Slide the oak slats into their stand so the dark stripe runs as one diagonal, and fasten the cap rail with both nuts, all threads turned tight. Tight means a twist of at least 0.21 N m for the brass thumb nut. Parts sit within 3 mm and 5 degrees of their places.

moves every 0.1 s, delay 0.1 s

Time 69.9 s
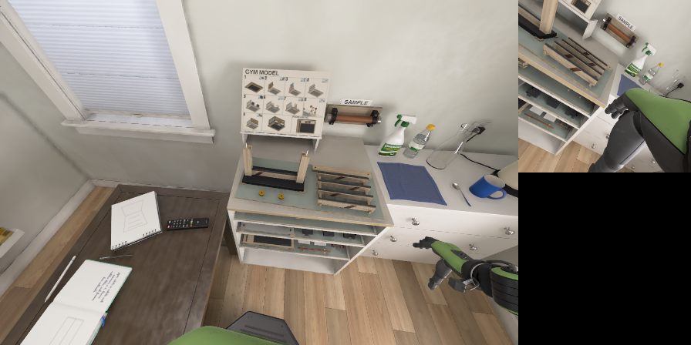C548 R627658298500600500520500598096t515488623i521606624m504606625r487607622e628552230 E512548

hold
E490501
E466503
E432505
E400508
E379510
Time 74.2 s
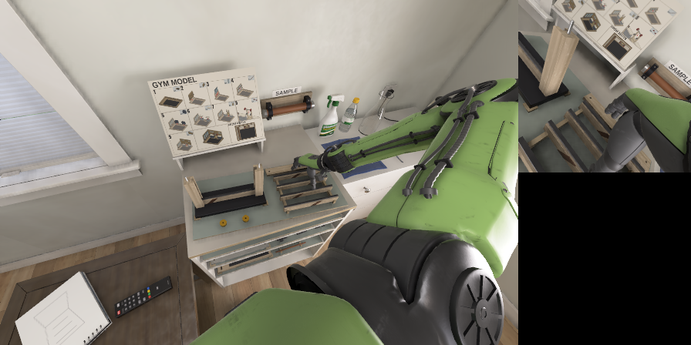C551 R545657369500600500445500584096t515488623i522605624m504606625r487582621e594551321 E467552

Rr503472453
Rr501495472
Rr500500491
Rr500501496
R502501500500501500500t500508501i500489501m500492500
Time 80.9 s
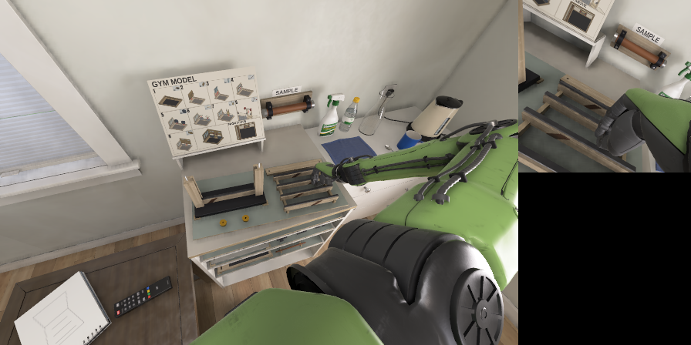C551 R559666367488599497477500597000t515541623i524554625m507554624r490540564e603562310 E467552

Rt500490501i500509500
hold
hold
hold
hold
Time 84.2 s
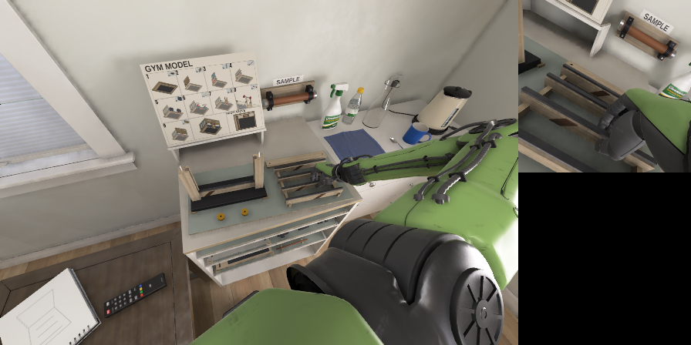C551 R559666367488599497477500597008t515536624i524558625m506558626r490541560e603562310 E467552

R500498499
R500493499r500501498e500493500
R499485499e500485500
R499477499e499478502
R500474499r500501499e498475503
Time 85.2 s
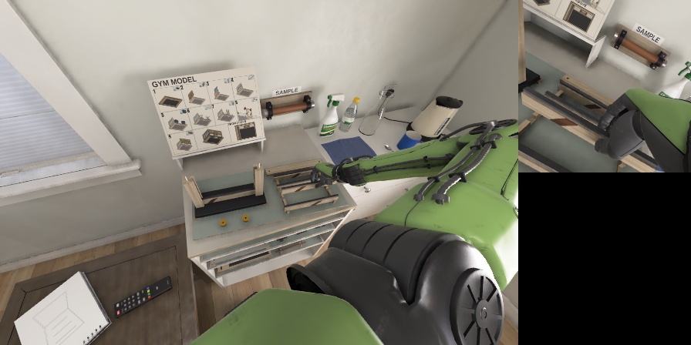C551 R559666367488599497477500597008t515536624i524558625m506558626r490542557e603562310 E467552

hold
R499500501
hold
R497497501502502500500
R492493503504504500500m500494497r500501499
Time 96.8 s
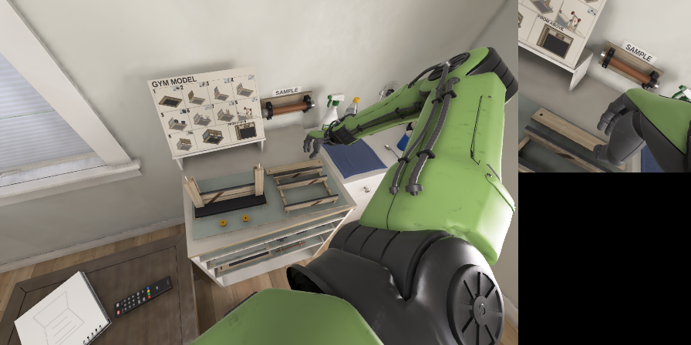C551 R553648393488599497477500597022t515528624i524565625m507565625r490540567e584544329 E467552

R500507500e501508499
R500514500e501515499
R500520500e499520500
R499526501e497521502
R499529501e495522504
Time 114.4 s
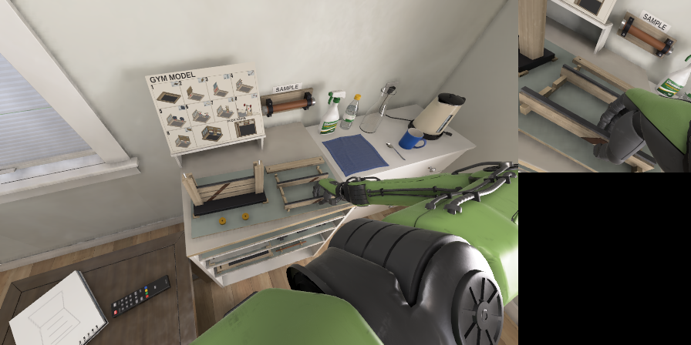C551 R562676354487599497477500597015t515532625i524563625m506562625r490540566e609574297 E467552

Rt500505500i500495500m500495500
Rt500505500i500495500m500495500
Rt500500499i500497500m500499500
Rt501506497i499498499m500498498
Rt501512496i499497498m500496497r500500497
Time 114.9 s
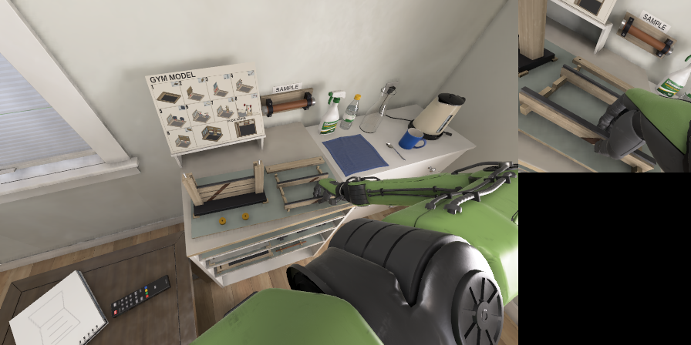C551 R562676355487599497477500597011t515534625i524559626m506559626r490540566e609574297 E467552

Rt501516495i498495498m500494497
Rr500500497
Rt501513496i499494498r500500497
Ri499493498m499493497
Rr500500497
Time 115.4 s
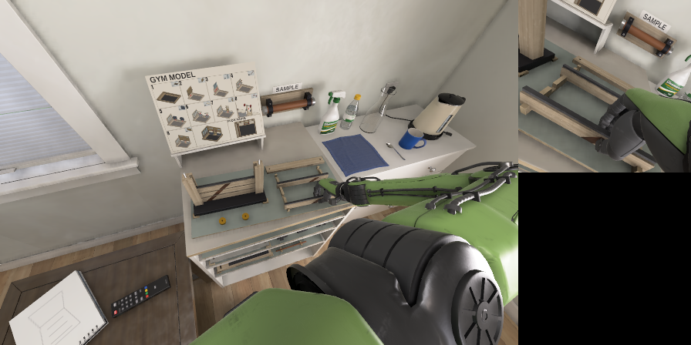C551 R562676354487599497477500597009t515536624i524559625m506559625r490540561e609574297 E467552

hold
Rr500501497
R499498500
R499492500e500493500
R500484500r500501498e500484500
R500477499e499476503
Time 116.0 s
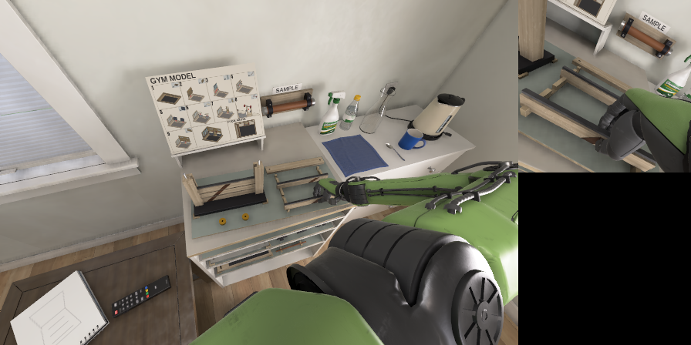C551 R562675355487599497477500597008t515536624i523559625m506559625r490541557e608573297 E467552

R500474499e499473504
R500475499r500501499e500475502
R501480499e501482497
R501489499e501491496
Re500498498
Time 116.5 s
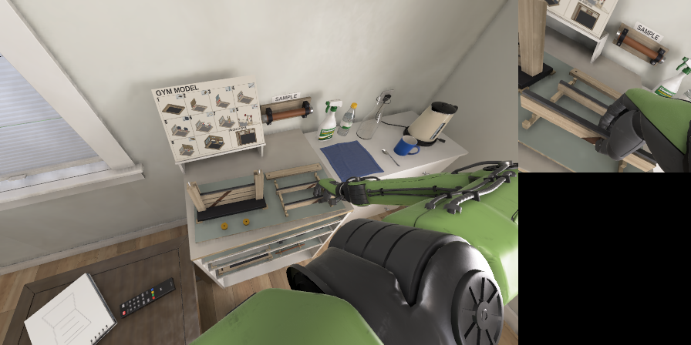C551 R563676354488599497477500597008t515536624i523559625m506559625r490543556e609574296 E467552

hold
hold
hold
R494495506502503500500
R489489512504507500500
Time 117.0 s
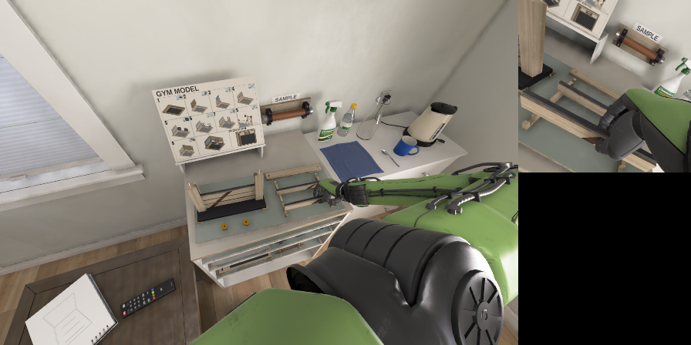C551 R562675355487599498478499598008t515536624i523559625m506559625r490543556e609574296 E467552

R485484517507510499500t501512497i499494498m500494498
R482481520509511499500
R478479522511512499500t501511497
R475476522511513499500t501511496
R470474520511513499500
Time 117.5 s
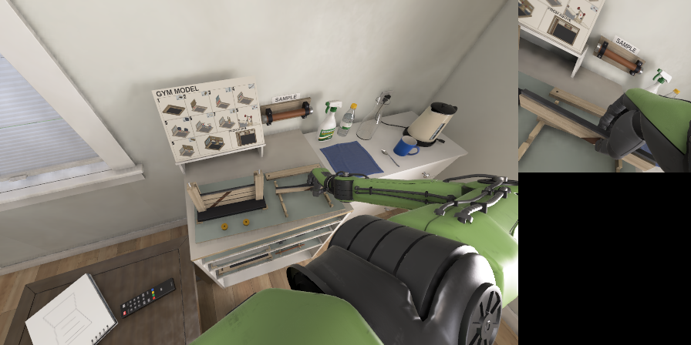C551 R552665366491598517498483599009t515536625i523559625m507559625r490543556e607585292 E467552

R466473519509512499500
R462472517506510499500
R459471514503507499500
R458470510501504499500
R458470507499502499500
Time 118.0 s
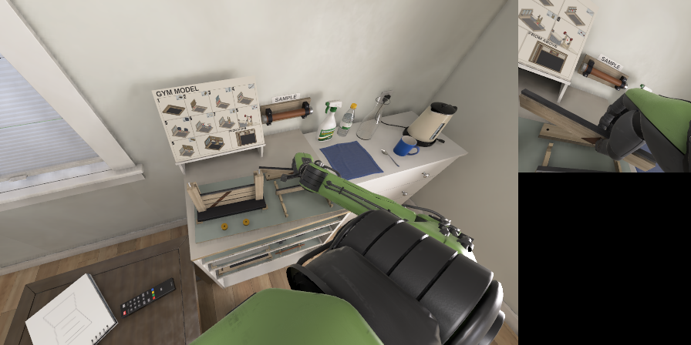C551 R533651374496596526513474596009t515536624i523559625m507559625r490543556e589613289 E467552

R458471503498499499500
R457473499496497500500
R457475495496495501500
R456477493495493501500
R455480490495491502500
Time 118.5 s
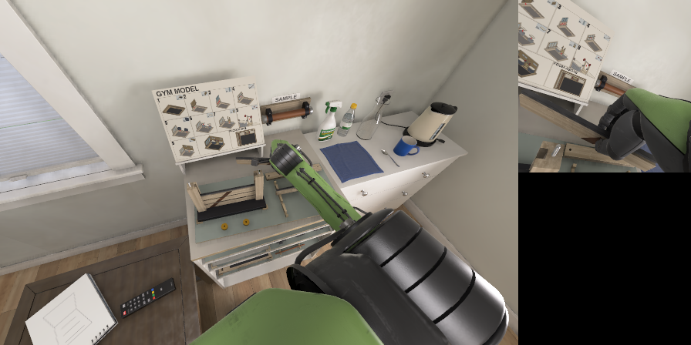C551 R510637373495598520508481598009t515536624i523559625m507559625r490543556e562627295 E467552

R454483488494490503500
R453487486494489503500
R453491484494488504500
R453496482494488504500
R456502482494488504500
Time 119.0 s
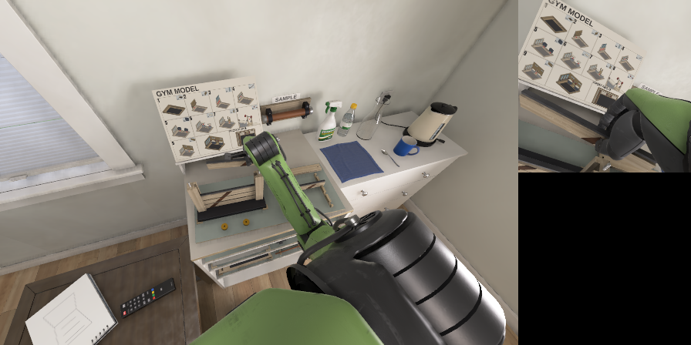C551 R486631365487599507489491599009t515536624i523559625m507559625r490543556e535633296 E467552

R466511485496489502500
R479518490498491500500
R491521495499495500500
R497519498
R500513499
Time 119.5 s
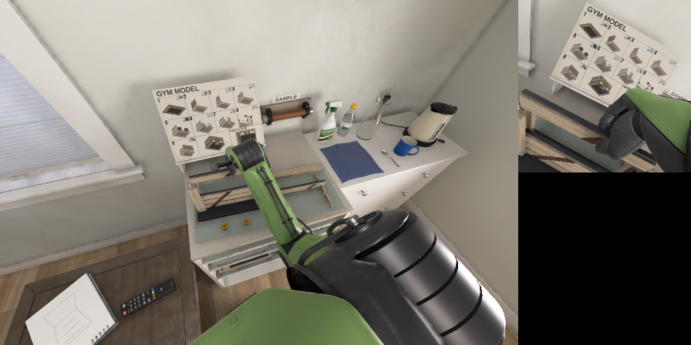C551 R476639361485599501476495597009t515536624i523559625m507559625r490543556e527635289 E467552

hold
hold
hold
R500502501
R501505501499501500500
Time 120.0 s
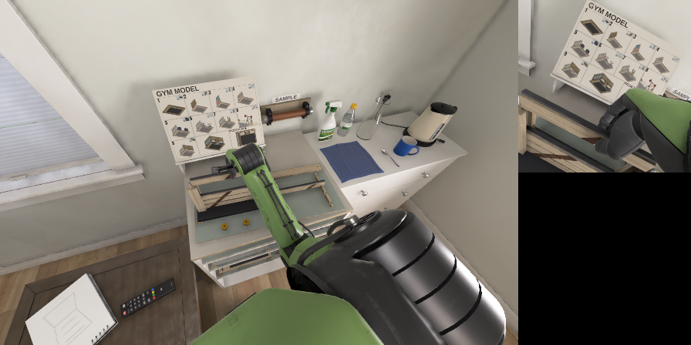C551 R476641361485599501476495597009t515536624i523559625m507559625r490543556e528635288 E467552

R501506500
R500506500500500500500
R499505500
R499505500
R500505499
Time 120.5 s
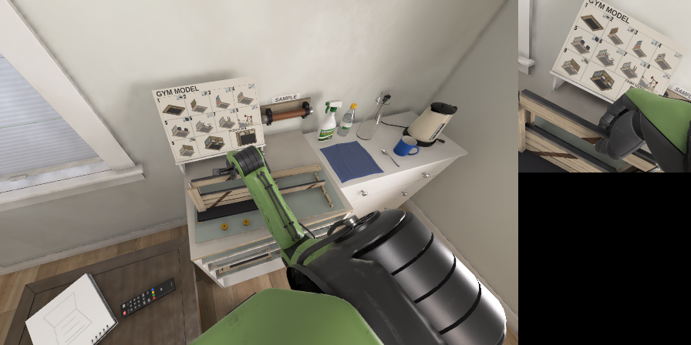C551 R476644361485599501477496597009t515536624i523559625m507559625r490543556e528636287 E467552

R500504499
R500503500
R500501500
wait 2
R501500500t502516494i499492497m499492496
R502501500t502520493i499490496m499490495
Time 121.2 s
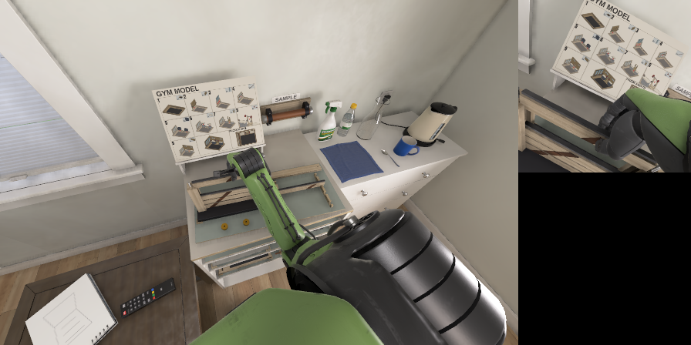C551 R476645361485599501477496597009t515536624i523559625m507559625r490543556e529636287 E467552

R501505500
R501511500
R501517500
R502522500
R501526500
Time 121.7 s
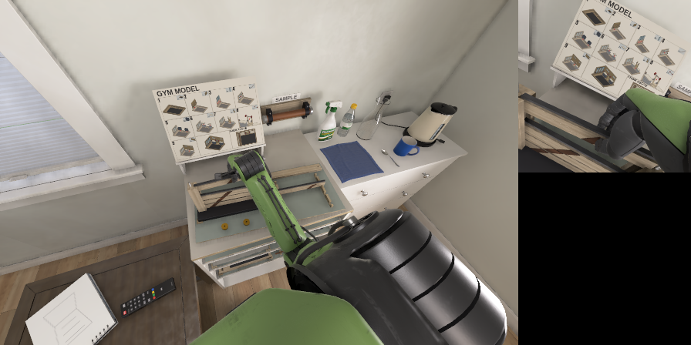C551 R477650361485599501477495597008t515536624i524559625m506558625r490543556e531637284 E467552

R501527500
R501523500500500500500
R501517500
R501509500500500501500
hold
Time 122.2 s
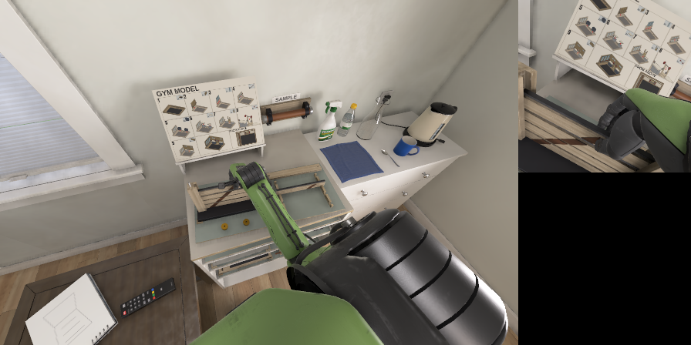C551 R477661361484599501476496597008t516536624i524558625m506558625r490543556e533638281 E467552

hold
hold
Rt501516494i498493497m499493497
Rt500505498i499498499m500498499
Rt500499500i500501500m500501500
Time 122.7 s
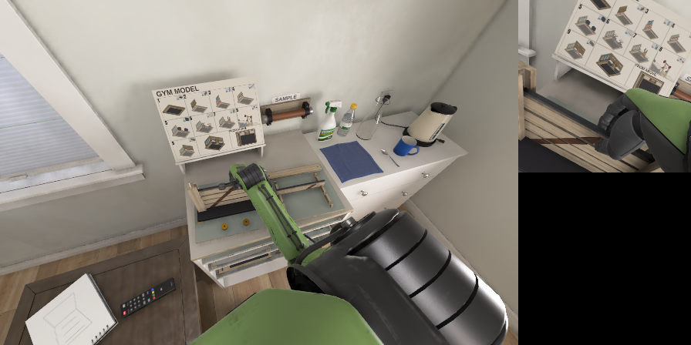C551 R477661361484599501477495597008t515536624i524559625m506559625r490543556e533638281 E467552

Rt500498500i500502500m500502500
Rt500497500i500503500m500503500
R500501500t500496500i500504500m500504500
R500500500500500500500t500493500i500506500m500505500r500498504
Rt500495500i500504500r500497506
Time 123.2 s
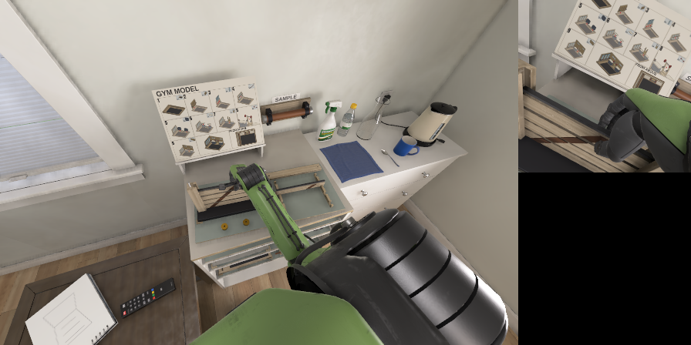C551 R477661361484599501477496597017t515531624i524563625m506563625r490543556e533638280 E467552

Rr500498508
hold
Rr500500504
hold
Rr500500502
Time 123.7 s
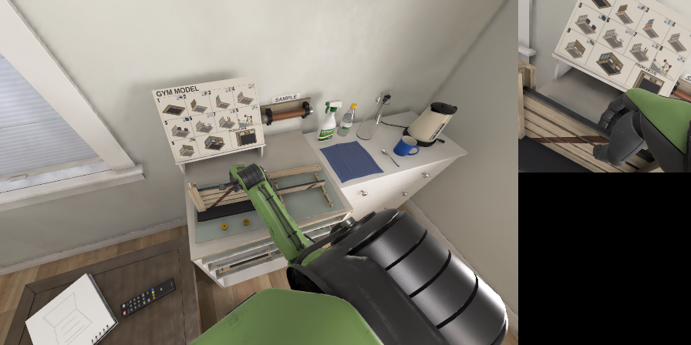C551 R477661361484599501477496597024t515527624i524566625m506566625r490540566e533638281 E467552

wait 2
R500490500
R500478499i500501500
R504466495501501500500t500505499i499499500m500498499r500500499
R511462489503502501500t500501500m500499500r500501500
R523465482505503501500t500504499m500498499r500500499
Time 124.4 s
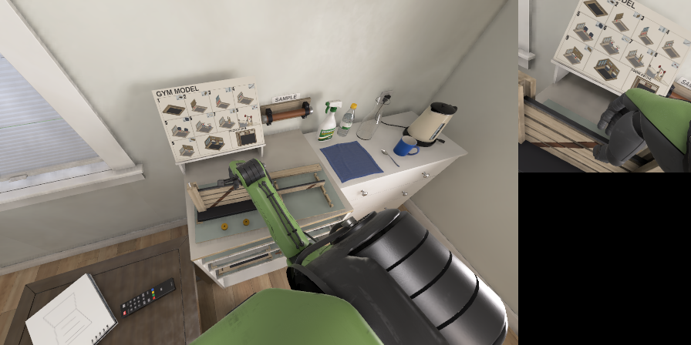C551 R478651360484599502478494597022t515529624i524566625m506565625r490540566e534637282 E467552

R534473478506504500500t501508498i500496499m500496499r500500497
R543484481507506500500t500498501i500500501m500501501r500499500
R548495487508507499500m500502501r500500501
R550505494508506499500
R550510500507505499500
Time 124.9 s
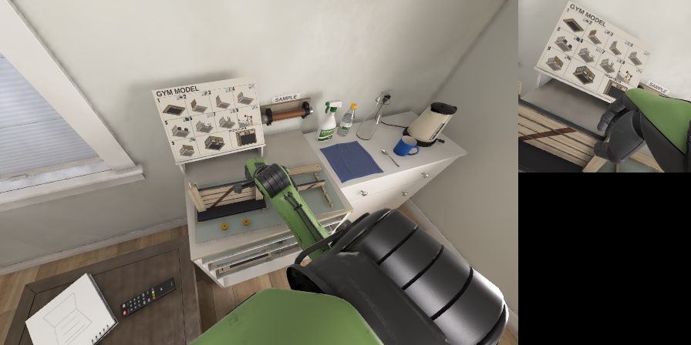C551 R498641352484597516487482597021t515529625i523565626m506565625r490540565e563633277 E467552

R547514505505504500500
R544515508504502500500
R541516511
R538515514500499500500
R537514516499498501500
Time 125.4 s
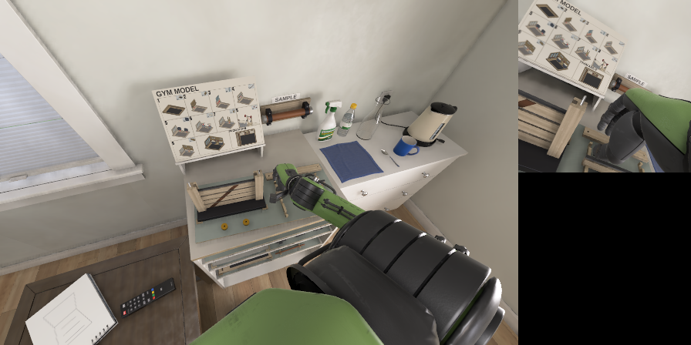C551 R522649355485596524491475596023t515528625i523566626m506566625r490540566e598606283 E467552

R537513518497497501500
R536511520495496500500
R535510523494496499500
R534508528492495499500
R533506531490495498500
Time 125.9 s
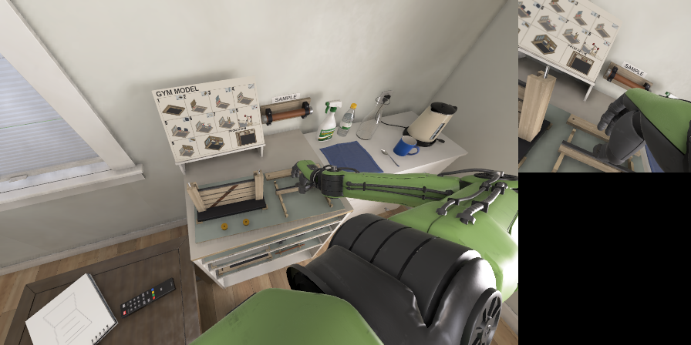C551 R541655366484597515484482597023t515528625i523566626m506566625r490540566e606570304 E467552

R530503531490496497500
R526502529491497497500
R521500522493498498500
R515499515495498498500
R508499507497499499500
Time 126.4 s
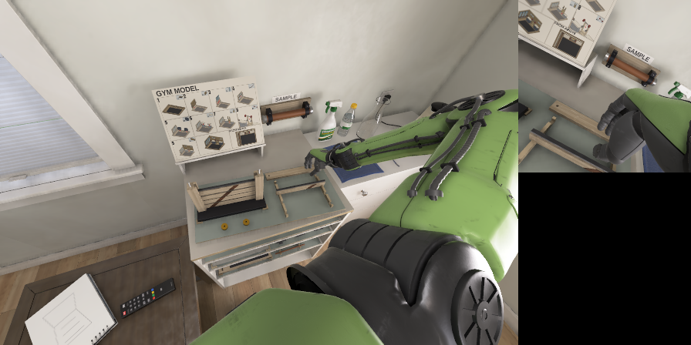C551 R555657379487599499478498597023t515528625i523566626m506566625r490540566e595552320 E467552

hold
hold
hold
R500501499
R500506500e500506500
R500514500e500514500
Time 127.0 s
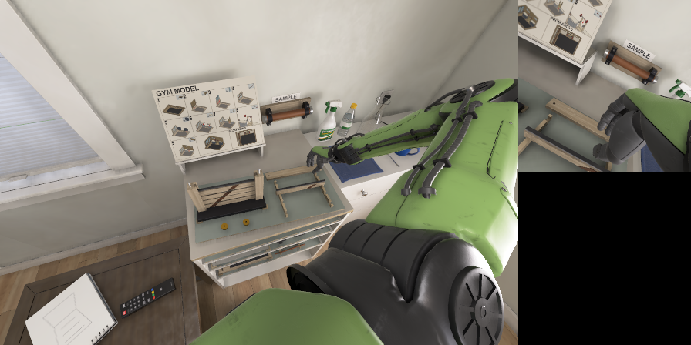C551 R556657380487599497477500597023t515528625i523566626m506566625r490540566e594552321 E467552

R500522500e499520501
R500527501e498522502
R499530501e497522503
R499528501e498522502
R498526501e500523500
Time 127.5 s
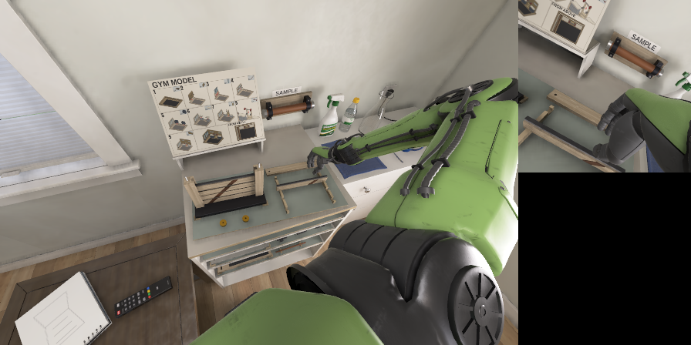C551 R557658380488599496477501597023t515528625i523566626m506566625r490540566e593553322 E467552

R498526502e500523500
R499526502e500523500
R499527502e500523500
R499526502e500523500
R498526502e500523500
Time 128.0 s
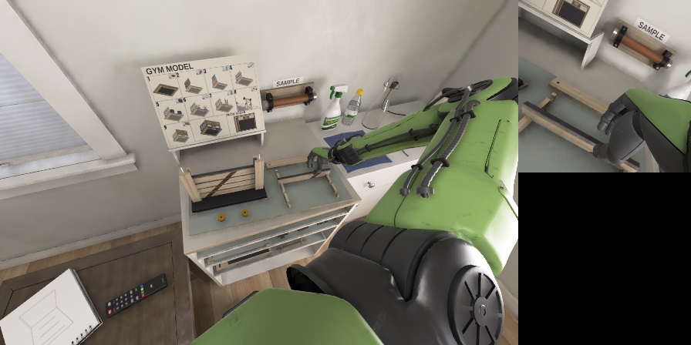C551 R557658380488599496477501597023t515528625i523566626m506566625r490540566e594553322 E467552

R498522502e501523499
R499516501e502520498
R499508501e501510499
hold
R500499499
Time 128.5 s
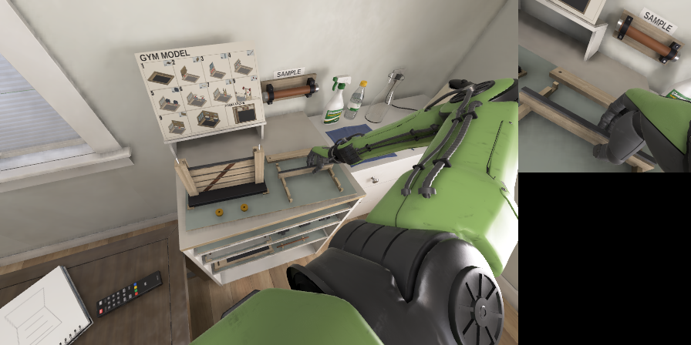C551 R556657380487599497477500597023t515528625i523566626m506566625r490540566e594551321 E467552

hold
hold
Rt500505499i500495499m500497500
Rt500507499i500493499m500495500
Rt500506500m500495500
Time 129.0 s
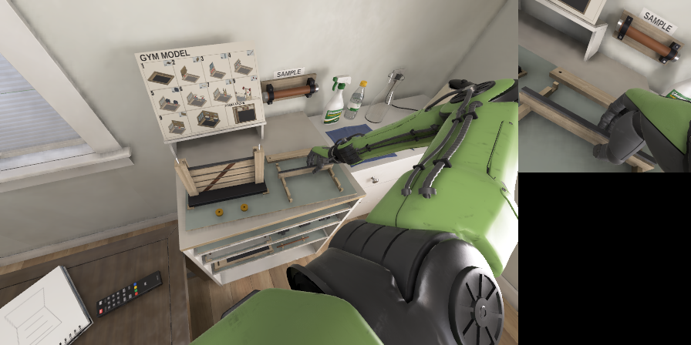C551 R556657380487599497477500597019t515530624i523563625m506564625r490540566e594552321 E467552

Rt500504500i500496500m500495500
Rt500503500i500496500m500495500
Rt500499500i500501500m500495500
Rt500502500i500499500m500499500
Rt500507498i500497499m500498498r500500499
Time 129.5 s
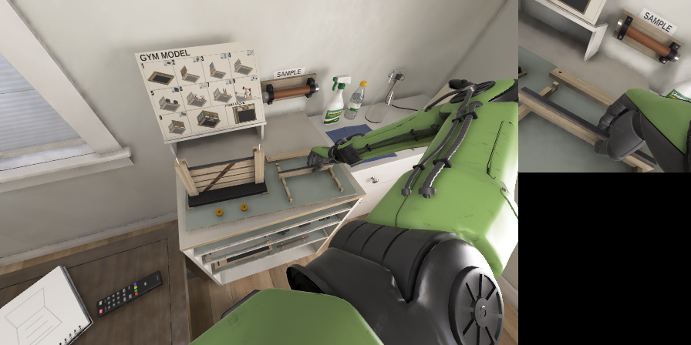C551 R556657380487599497477500597010t515534625i524559625m506558626r490540566e594552321 E467552

Rt501513496i499494498m500496497r500500497
Rt501515495i499494498m500494497
Ri499494498r500500497
Ri499493498r500500497
hold
Rr500500497
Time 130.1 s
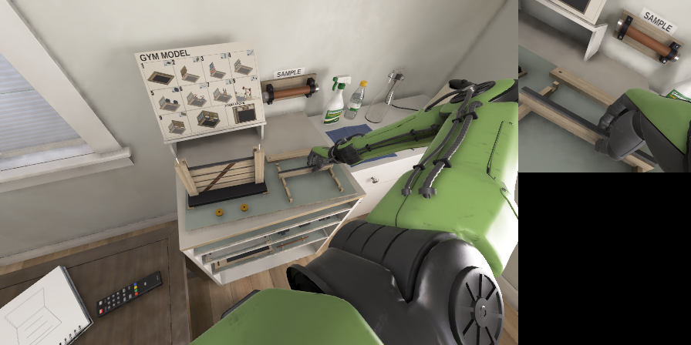C551 R556657380487599497477500597008t515536624i524558625m507558625r490540561e594552321 E467552

hold
Rr500501497
R500496500e500495500
R500488500e500488500
R500480499r500501498e500481500
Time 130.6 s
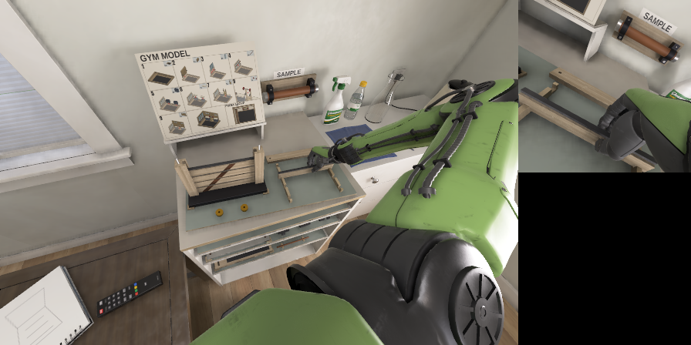C551 R556657380487599497477500597008t515536624i524558625m507558625r490541557e594552321 E467552

R500473499e501478499
R500469499e502477498
R500470499e501478499
R501473498e500477500
R501473497e500477500
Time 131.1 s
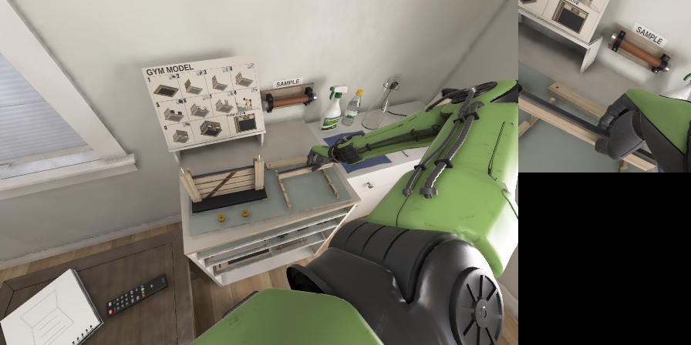C551 R556656381487599498477499597008t515536624i524558625m507558625r490542556e594552321 E467552

R501476497e499477501
R501483498e499481501
hold
hold
hold
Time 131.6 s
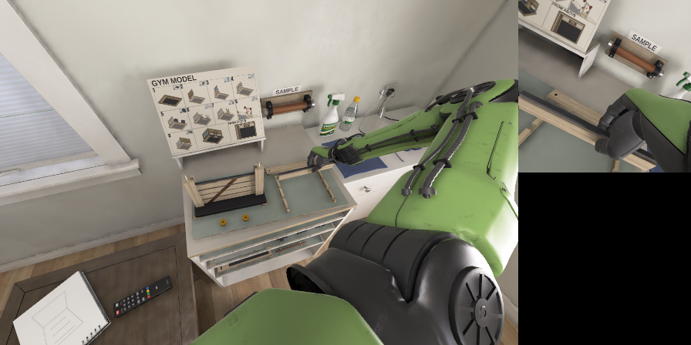C551 R556657380487599497477500597008t515536624i524558625m507558625r490542556e594552321 E467552

hold
hold
R495497498503502501500t502513496r500501500
R491494498506505502500
R488491497510507502500
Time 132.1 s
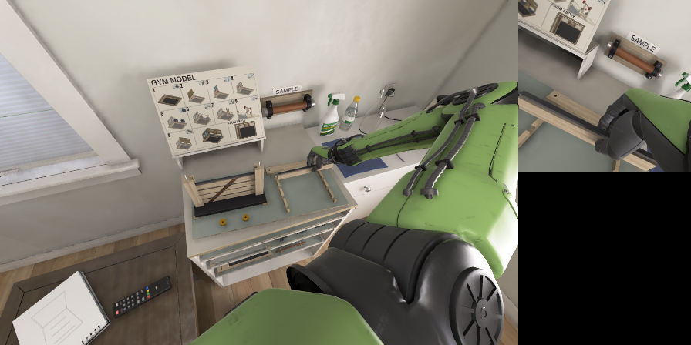C551 R555656380486599501480496598008t515536624i524558625m507558625r490543556e596553319 E467552

R485488495512508502500t502512497
R482486494513509502500
R479483494514510502500t502511496i499494498
R475482495513510501500e511560463
R471481496511509500500
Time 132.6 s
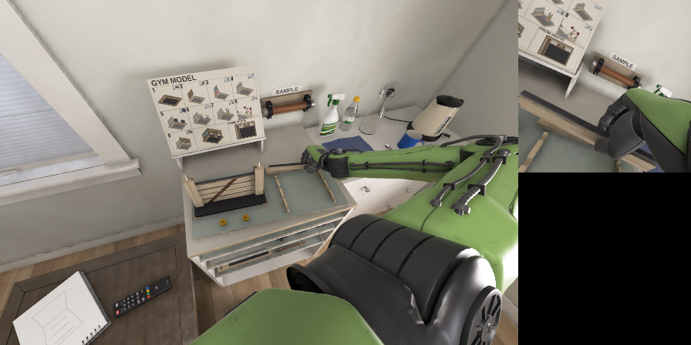C551 R545648379486595526497473596008t516535624i524558625m507558625r490543556e605574303 E467552

R469480497508509499500
R466477497506508498500
R464476496503507498500
R463475496500506499500
R461474495498504499500
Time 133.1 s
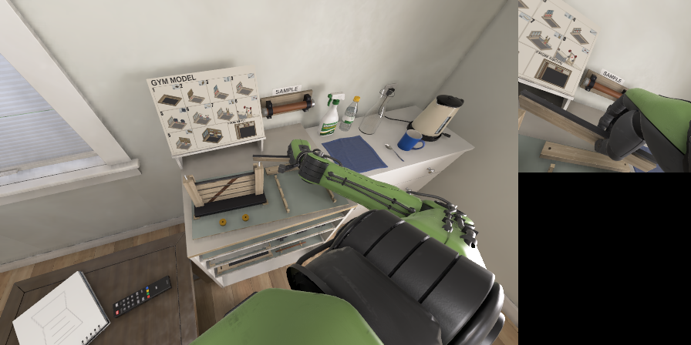C551 R528636377493593536509465593008t516535624i524558625m507558625r490543556e590609294 E467552

R459473494495501499500
R458474492493498499500
R457476490492496500500
R455478489491494501500
R455481488490492501500
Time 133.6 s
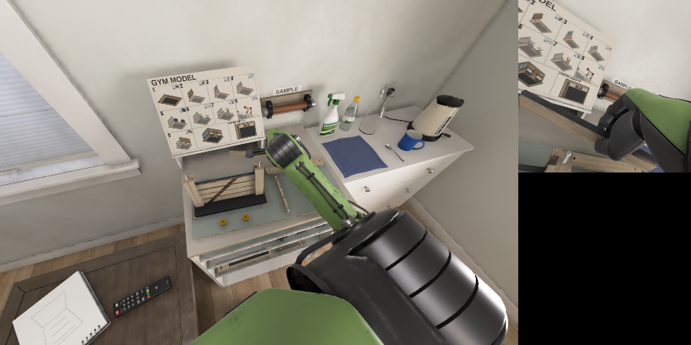C551 R506623372492597524506477597008t516535624i524558625m507558625r490543556e556627301 E467552

R454486487490490502500
R453491485490489503500
R453496484491488503500
R455502483491488503500
R466513487493489501500
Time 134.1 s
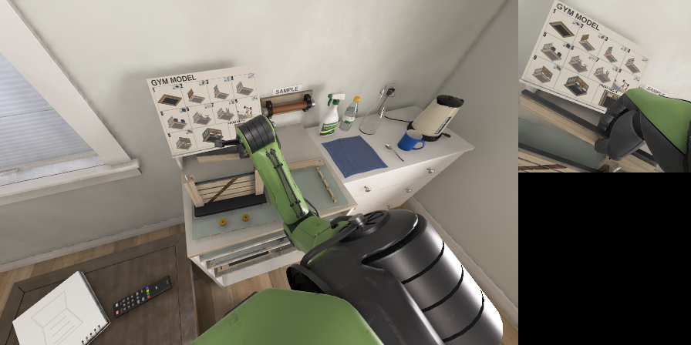C551 R482620363485599504487494599008t516535624i524558625m507558625r490543556e526629302 E467552

R479521491496492500500
R491523496498496500500
R497520498
R499512499
hold
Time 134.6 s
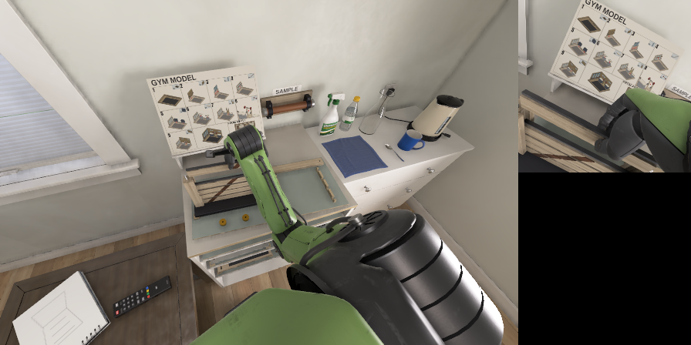C551 R476630361485599499479498598008t516535624i524558625m507558625r490543556e523632296 E467552

Rm499496499
R500499500
hold
hold
R500501500502498500500
